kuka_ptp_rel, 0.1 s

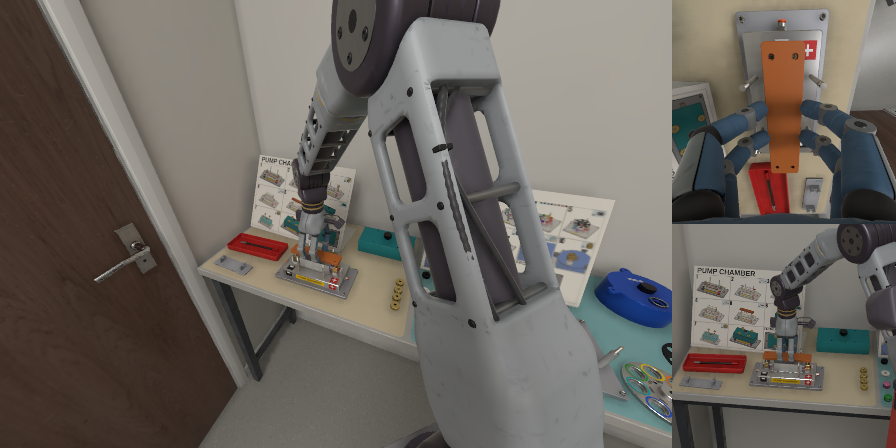R joints -6 29 104 0 46 -134, 822 53 96, 0 0 -100, -76 64 0, 33, tips 18 -24 146, 18 25 146, -18 24 146, -18 -24 146. Torso joints 410. Base. Head -18 33. Camera 297 162 541, 80 -26 -54, -31 -95 0

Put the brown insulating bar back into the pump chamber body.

PTP_REL {A1 -0.01, A2 0.21, A3 0.11, A4 -0.01, A5 -0.32, A6 -0.24}
GRIP(17.8)
